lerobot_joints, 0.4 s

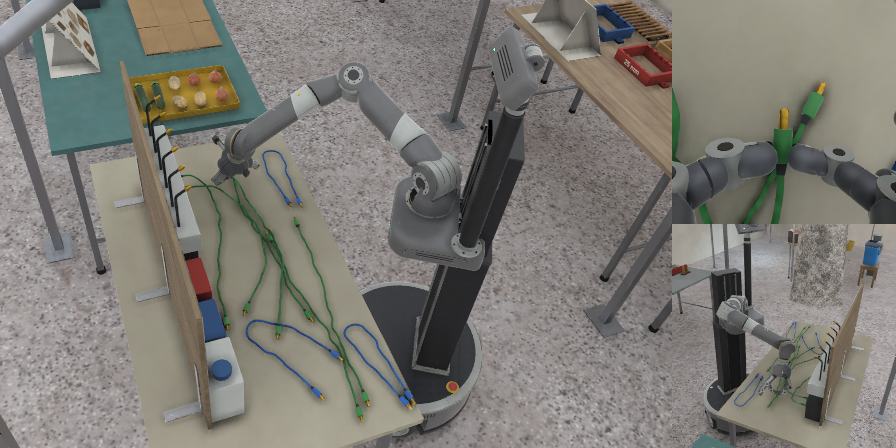R joints 43 70 65 92 107 -85 18, 729 -128 854, 26 -39 -88, -57 -80 19, 7, tips 0 -17 158, 30 96 176, 0 13 161, -30 94 176. Torso joints 742. Base. Camera 231 1498 2454, 5 -68 -73, -98 -17 9
{"j1.pos": 43.2, "j2.pos": 69.9, "j3.pos": 65.3, "j4.pos": 92.1, "j5.pos": 106.6, "j6.pos": -85.3, "j7.pos": 18.3, "grip.pos": 5, "thumb_x.pos": 0.0, "thumb_y.pos": -17.3, "thumb_z.pos": 158.1, "index_x.pos": 30.3, "index_y.pos": 95.8, "index_z.pos": 175.9, "middle_x.pos": 0.0, "middle_y.pos": 12.8, "middle_z.pos": 161.1, "ring_x.pos": -30.3, "ring_y.pos": 93.7, "ring_z.pos": 176.3, "t1.pos": 741.6, "forward.pos": 0.0, "left.pos": 0.0, "turn_left.pos": 0.0}

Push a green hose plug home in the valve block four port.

{"j1.pos": 45.4, "j2.pos": 69.4, "j3.pos": 67.9, "j4.pos": 98.6, "j5.pos": 99.7, "j6.pos": -82.4, "j7.pos": 7.7, "grip.pos": 0, "thumb_x.pos": 0.0, "thumb_y.pos": -4.3, "thumb_z.pos": 150.1, "index_x.pos": 30.3, "index_y.pos": 94.3, "index_z.pos": 176.7, "middle_x.pos": 0.0, "middle_y.pos": -9.7, "middle_z.pos": 146.6, "ring_x.pos": -30.3, "ring_y.pos": 94.4, "ring_z.pos": 176.2, "t1.pos": 741.1, "forward.pos": 0.0, "left.pos": 0.0, "turn_left.pos": 0.0}
